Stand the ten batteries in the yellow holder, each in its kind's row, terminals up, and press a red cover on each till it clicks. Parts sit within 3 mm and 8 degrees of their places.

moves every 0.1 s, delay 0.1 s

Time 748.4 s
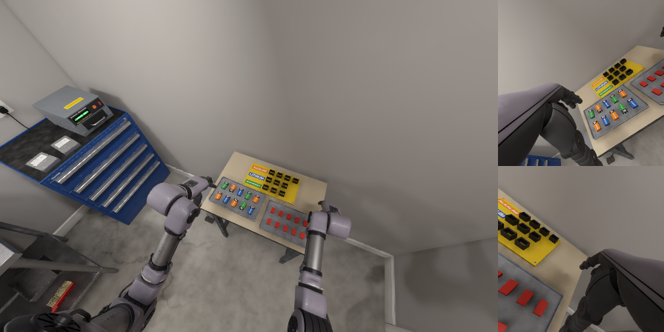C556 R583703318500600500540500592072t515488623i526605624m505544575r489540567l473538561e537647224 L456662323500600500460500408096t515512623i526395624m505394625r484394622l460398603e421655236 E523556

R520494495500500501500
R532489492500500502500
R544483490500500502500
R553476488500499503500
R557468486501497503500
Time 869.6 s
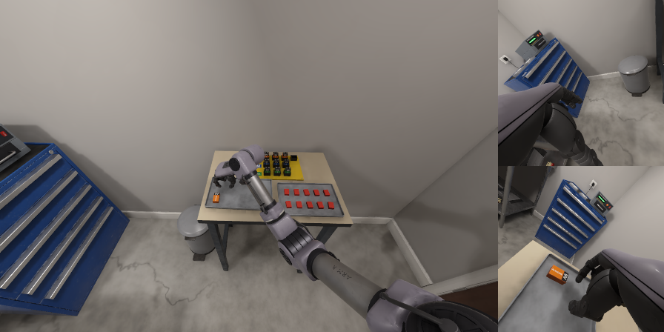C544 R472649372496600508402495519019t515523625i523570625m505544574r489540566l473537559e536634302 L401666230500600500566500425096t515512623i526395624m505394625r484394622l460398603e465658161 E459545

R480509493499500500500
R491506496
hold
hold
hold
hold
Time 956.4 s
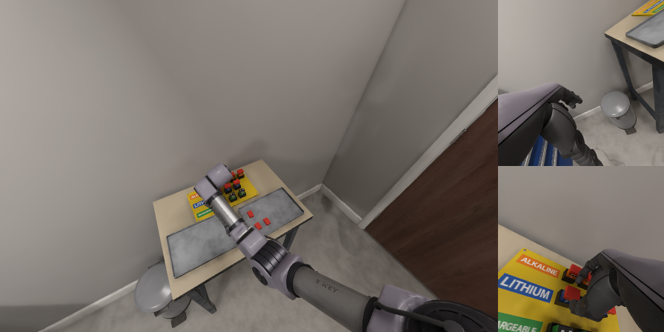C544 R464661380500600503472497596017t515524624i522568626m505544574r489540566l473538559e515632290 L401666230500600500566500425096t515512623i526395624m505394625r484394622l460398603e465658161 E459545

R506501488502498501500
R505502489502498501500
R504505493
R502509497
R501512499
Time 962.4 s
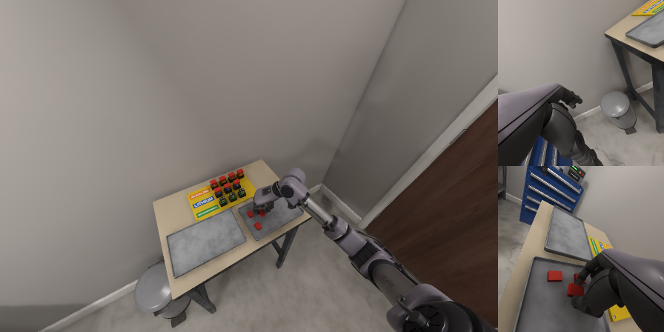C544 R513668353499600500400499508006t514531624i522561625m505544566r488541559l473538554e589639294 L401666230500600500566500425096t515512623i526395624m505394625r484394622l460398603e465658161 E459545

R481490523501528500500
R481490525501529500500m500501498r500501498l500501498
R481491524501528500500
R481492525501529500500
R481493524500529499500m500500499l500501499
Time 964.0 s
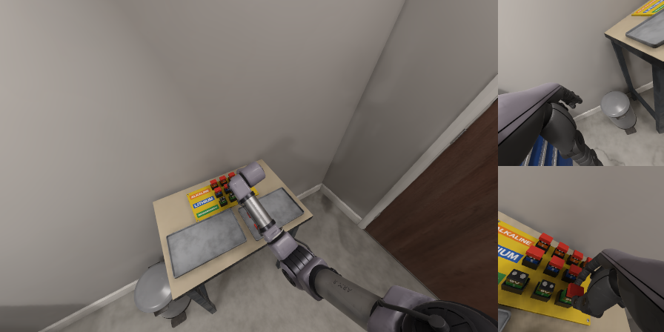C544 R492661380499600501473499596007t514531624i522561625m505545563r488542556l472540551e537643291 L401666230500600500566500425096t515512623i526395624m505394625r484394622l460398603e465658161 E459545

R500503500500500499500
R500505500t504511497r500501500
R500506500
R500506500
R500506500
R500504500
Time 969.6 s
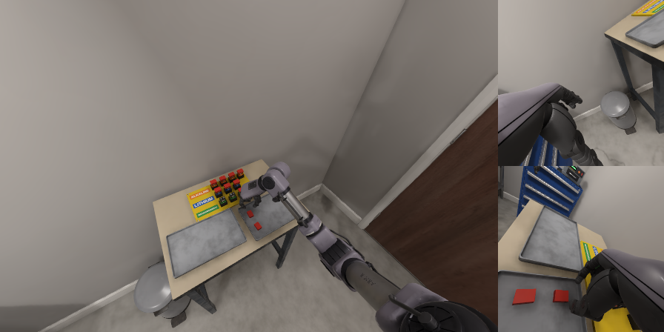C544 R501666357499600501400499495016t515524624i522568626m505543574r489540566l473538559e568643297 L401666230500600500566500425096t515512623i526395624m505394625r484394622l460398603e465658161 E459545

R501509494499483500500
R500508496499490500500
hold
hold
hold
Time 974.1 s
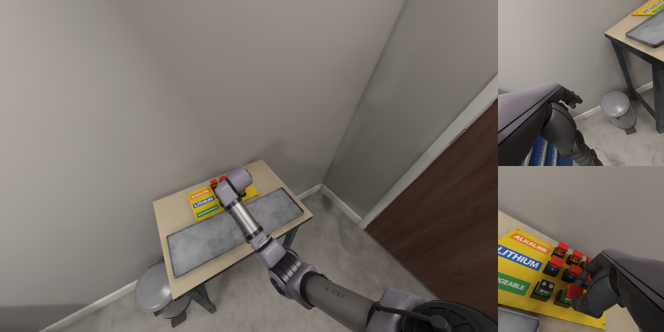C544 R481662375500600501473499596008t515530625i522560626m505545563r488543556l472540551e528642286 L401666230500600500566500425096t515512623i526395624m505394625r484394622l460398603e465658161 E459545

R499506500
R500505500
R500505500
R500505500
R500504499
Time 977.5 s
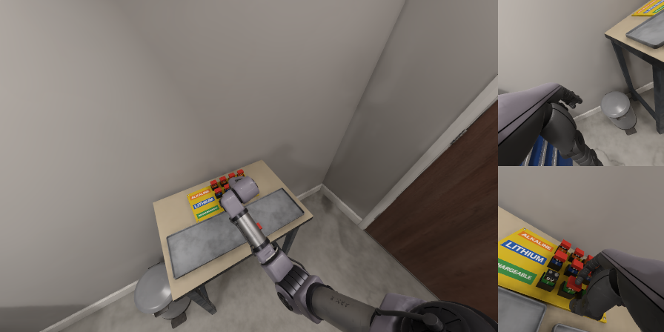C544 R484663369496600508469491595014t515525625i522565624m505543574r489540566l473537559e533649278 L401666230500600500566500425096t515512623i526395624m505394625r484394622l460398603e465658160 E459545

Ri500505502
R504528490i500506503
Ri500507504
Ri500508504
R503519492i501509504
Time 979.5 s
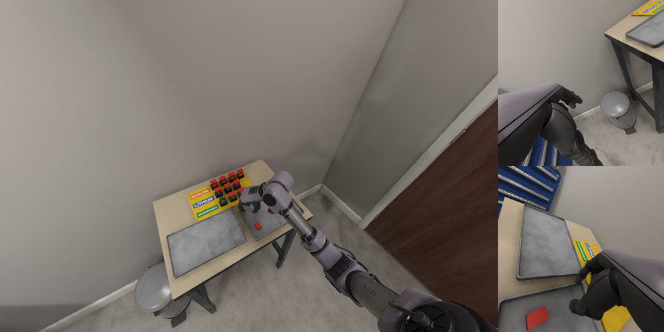C544 R501664350498600502402498519016t515525625i522569626m505543574r489540566l473537559e572648289 L401666230500600500566500425096t515512623i526395624m505394625r484394622l460398603e464658161 E459545

R516508483499472499500
R513508486499473499500
R510509489499477499500
R506508493499484500500
R503507496499491500500
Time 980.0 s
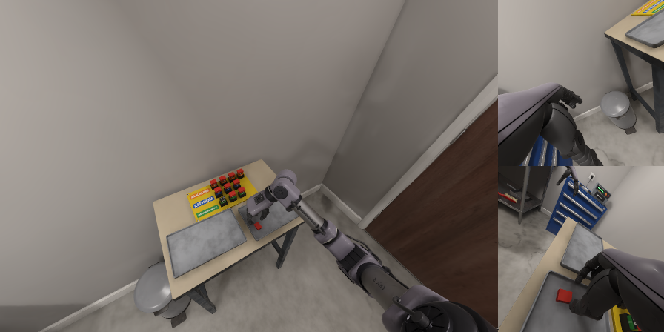C544 R508668342500600501405500470016t515525625i522569626m505543574r489540566l473537559e581643293 L401666230500600500566500425096t515512623i526395624m505394625r484394622l460398603e465658161 E459545

hold
hold
hold
R500505500
R500511500
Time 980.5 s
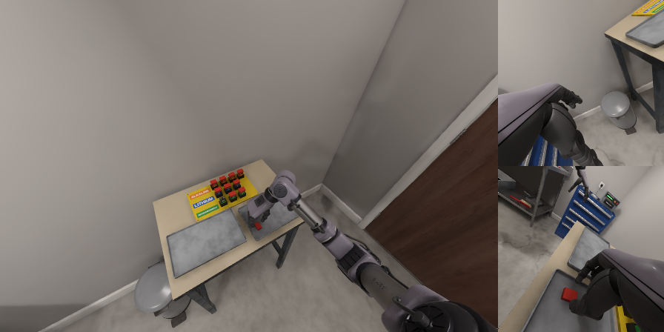C544 R509670340500600500407500462016t515525625i522569626m505543574r489540566l473537559e580643293 L401666230500600500566500425096t515512623i526395624m505394625r484394622l460398603e465658161 E459545

R500514500
R500512500
R500508500
R500505500t500503500i500499500
Rt500506500i499495500
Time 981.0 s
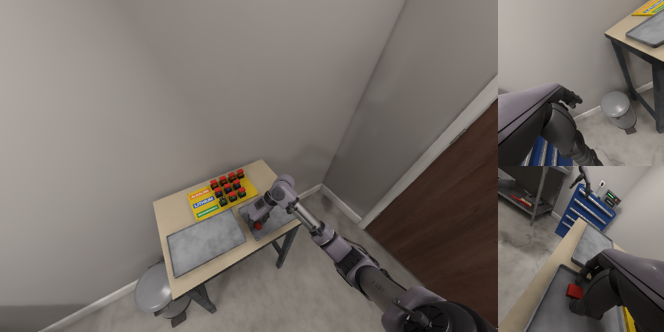C544 R509675340500600500407500462016t515525625i522569626m505543574r489540566l473537559e579645291 L401666230500600500566500425096t515512623i526395624m505394625r484394622l460398603e465658161 E459545

R500501500t500506500
Rt500506499i499495500
Rt500507499i499495500
Ri499495500
Rt501504499i500497499
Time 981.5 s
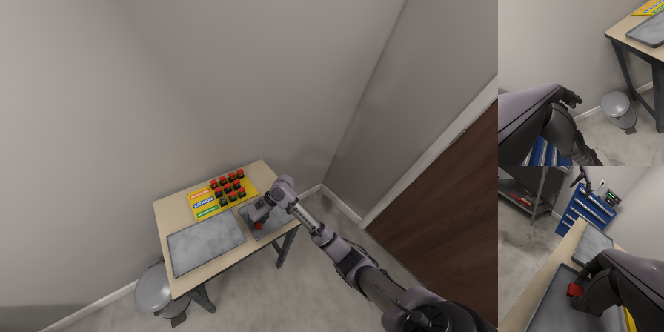C544 R509676341500600500407500462008t515530625i522563626m505543574r489540566l473537559e579645291 L401666230500600500566500425096t515512623i526395624m505394625r484394622l460398603e465658161 E459545

Rt501508498i499493497m500500498r500500498l500501499
Rt502512496i499489495m500500497r500500497l500500497
Ri499489496m500500497
R499500500t502512497m500500497r500500497l500500498
R497495501499504500500m500500497r500500497l500500498
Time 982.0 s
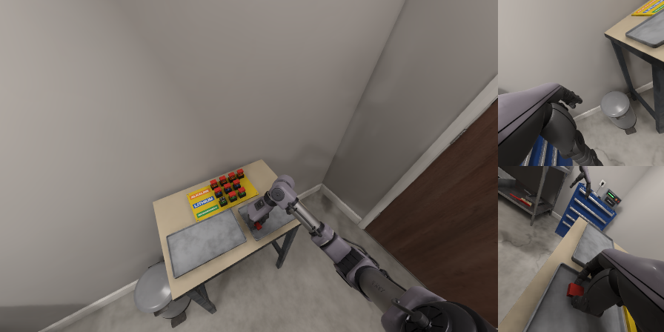C544 R509676341500600500407500462006t514531624i522562625m505543571r489540563l473537557e579645291 L401666230500600500566500425096t515512623i526395624m505394625r484394622l460398603e465658161 E459545

R494489503499509500500i499489497m500500497l500500498
R489485508500517501500m500500497r500500497l500500498
R484486512501524501500
R479486515501528500500t503511497m500500497r500501497l500501498
R476488517500529500500
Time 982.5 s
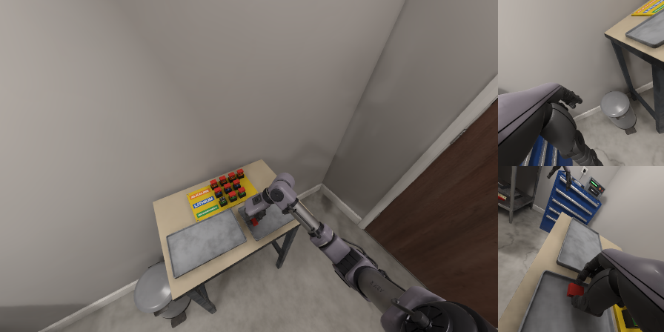C544 R505670344499600499401499486006t514532624i522562626m505544567r489540559l473538554e577646290 L401666230500600500566500425096t515512623i526395624m505394625r484394622l460398603e465658161 E459545

R474489518500530500500
R474490519501530500500m500501498r500501499l500501499
R472490519501530500500
R471491519500530500500
R472492519500529499500m500501499r500501499l500501499
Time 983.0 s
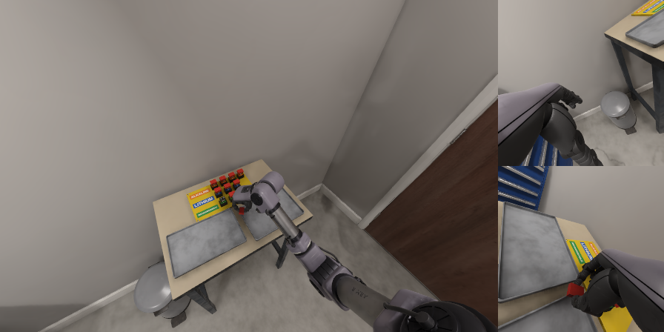C544 R491664354499600500409499540006t514532624i522562626m505544563r488542556l473539552e555650286 L401666230500600500566500425096t515512623i526395624m505394625r484394622l460398603e465658161 E459545

R473493519501529499500
R474493518501529499500
R475495517501529499500
R477497516501529499500
R481499512501526499500
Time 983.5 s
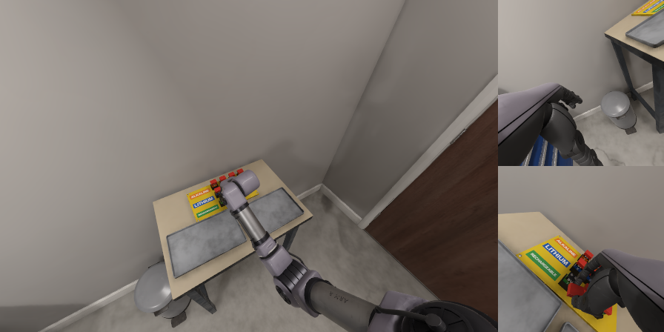C544 R477660364499600500443500582007t514532624i522562626m505545563r488543555l472540551e529645282 L401666230500600500566500425096t515512623i526395624m505394625r484394622l460398603e465658161 E459545

R487502508501520499500
R493505505501513500500
hold
R499502501
hold
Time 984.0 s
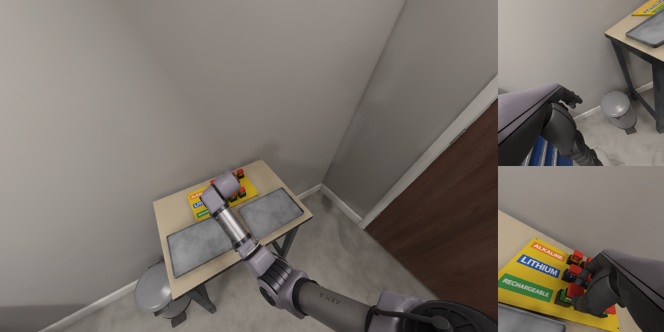C544 R471661368499600501472499596007t514532624i522562626m505545563r488543555l472540551e520641281 L401666230500600500566500425096t515512623i526395624m505394625r484394622l460398603e465658161 E459545

hold
R500502499500501499500
R500504498500502499500
R499505499
R500505500
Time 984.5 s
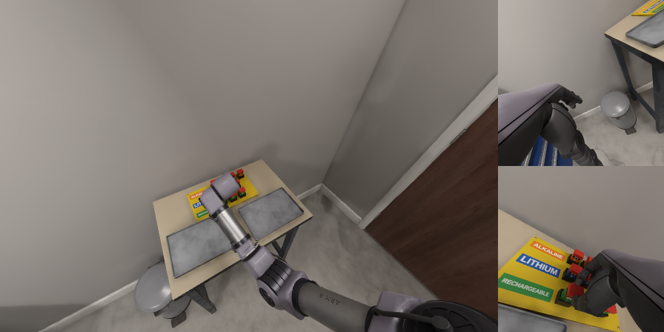C544 R470662368500600501473499596007t514532624i522562626m505545563r488543555l472540551e519641280 L401666230500600500566500425096t515512623i526395624m505394625r484394622l460398603e465658161 E459545

R501505500
R501506500
hold
hold
hold
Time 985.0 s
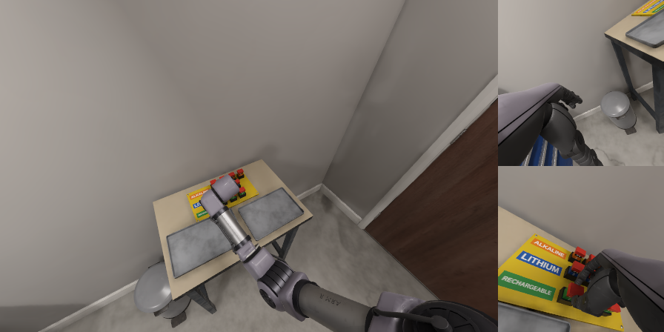C544 R470665368500600501474499596007t514532624i522562626m505545563r488543555l472540551e520641280 L401666230500600500566500425096t515512623i526395624m505394625r484394622l460398603e465658161 E459545

hold
hold
R500501499
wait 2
Rt503508498i499491497
Rt501503499i500497499
Rt500499500i500501500
hold
Rt500499500i500501500
R500501500t500499500
Rt500497500i500503500
Rt500494500i500505500m500499503r500499503l500499502
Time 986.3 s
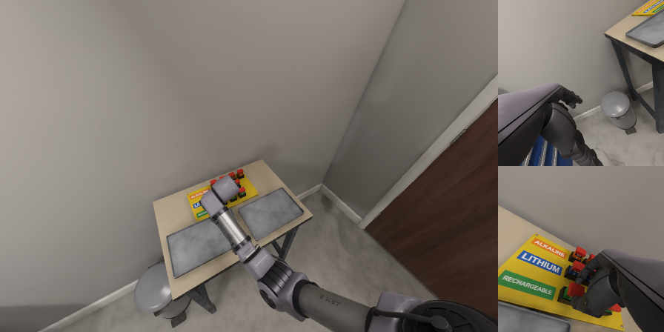C544 R470665368500600501474499596010t514530624i522565626m505545563r488543555l472540551e520642280 L401666230500600500566500425096t515512623i526395624m505394625r484394622l460398603e465658161 E459545

Rm500498507r500498506l501498505
Rt501497500i500502500m500498507r500498507l501498506
Rm500499507r500498506l500499505
Ri500499500m500500505r500499505l500500504
R500499500
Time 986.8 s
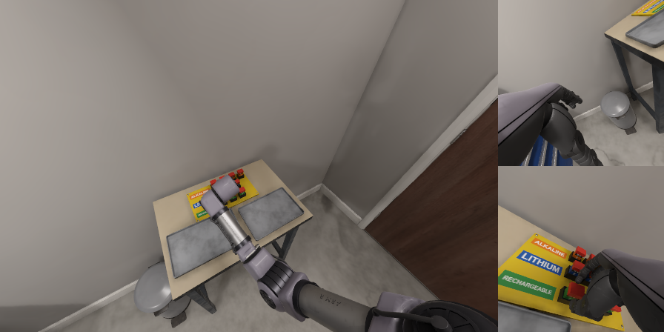C544 R470665368500600501474499596016t515525624i522569626m505543571r489540563l473538557e520642279 L401666230500600500566500425096t515512623i526395624m505394625r484394622l460398603e465658161 E459545

R500495500
R500491500m500500501
R500491499501499501500
R501493498502498501500
R504496494502498501500
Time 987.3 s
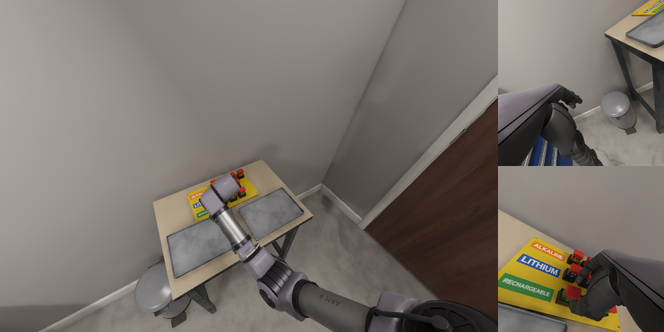C544 R471662368499600502473498596016t515525624i522568626m505543574r489540566l473538559e520641280 L401666230500600500566500425096t515512623i526395624m505394625r484394622l460398603e465658161 E459545

R505498490502497501500
R506500488502498501500
R505502489502499501500
R503505494501499500500
R501509498
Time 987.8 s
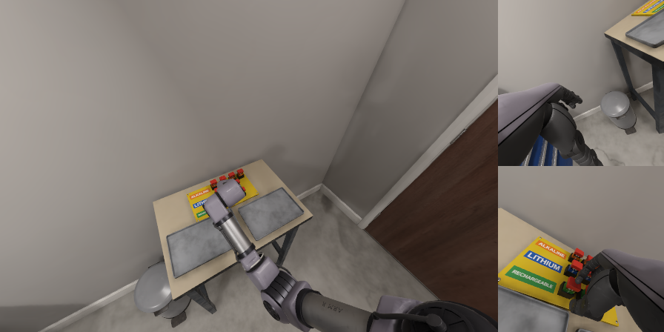C544 R473662363497600506469493595016t515525624i522568626m505543574r489540566l473538559e522645274 L401666230500600500566500425096t515512623i526395624m505394625r484394622l460398603e465658161 E459545

R501511499
R502516496
R503522493i500503501
R504527492
R505528491i500505502
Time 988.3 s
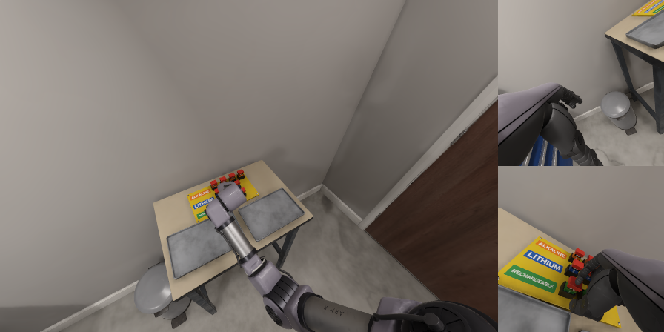C544 R473664363495599510469489595014t515525624i522565624m505543574r489540566l473538559e524647271 L401666230500600500566500425096t515512623i526395624m505394625r484394622l460398603e465659160 E459545

hold
Ri501507503
Ri501507503
R504524492i501508503
R503512495
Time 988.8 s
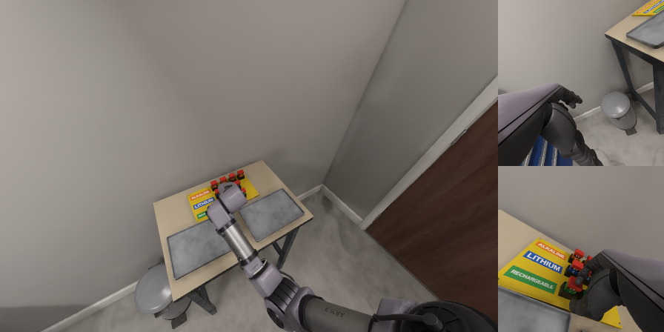C544 R473663363494599511469488594015t515525624i522565624m505543574r489540566l473538559e525648270 L401666230500600500566500425096t515512623i526395624m505394625r484394622l460398603e465659160 E459545

R502497498t500498500i501511503
R506483501t500494500i501515502
R513470504t500491500i501516501
R526464506498500499500t500489500i501507499
R537466507t500488500i500504499
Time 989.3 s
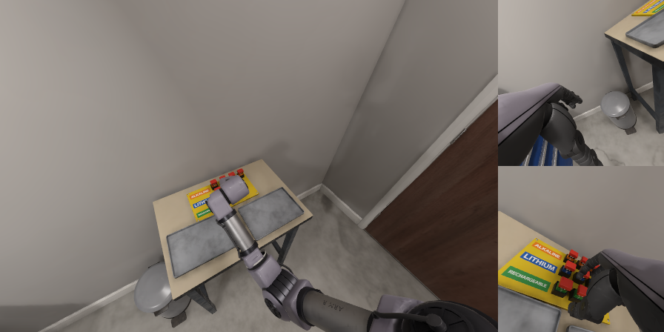C544 R477654363497600506469493595030t515518625i524583627m505543574r489540566l473538559e523645275 L401666230500600500566500425096t515512623i526395624m505394625r484394622l460398603e465658161 E459545

R544468507498500499500t500492500
R544471507
R537476506
R528483504499500500500
R515491502
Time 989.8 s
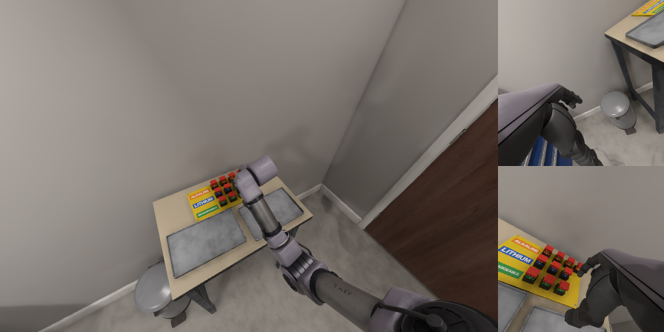C544 R500638367498600504469496595040t515509625i524585626m505543574r489540566l473538559e540645290 L401666230500600500566500425096t515512623i526395624m505394625r484394622l460398603e464658161 E459545

R505497501
hold
hold
hold
hold
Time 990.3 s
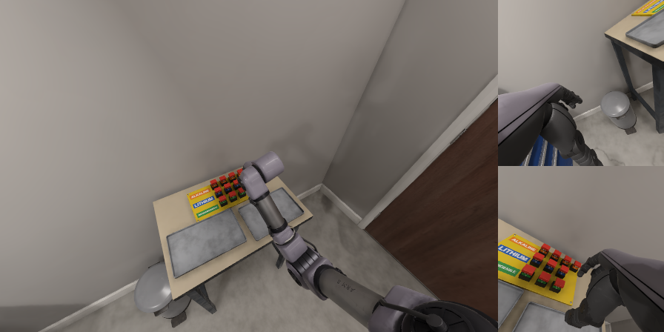C544 R501637367498600504469496595040t515509625i524585626m505543574r489540566l473538559e542644292 L401666230500600500566500425096t515512623i526395624m505394625r484394622l460398603e465658161 E459545

hold
hold
hold
hold
hold
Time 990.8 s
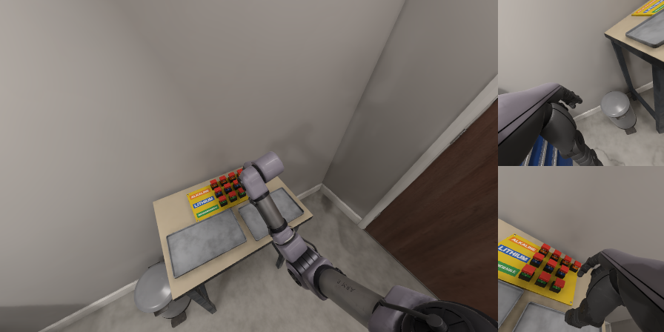C544 R501637367498600504469496595040t515509625i524585626m505543574r489540566l473538559e542644292 L401666230500600500566500425096t515512623i526395624m505394625r484394622l460398603e465658161 E459545

done
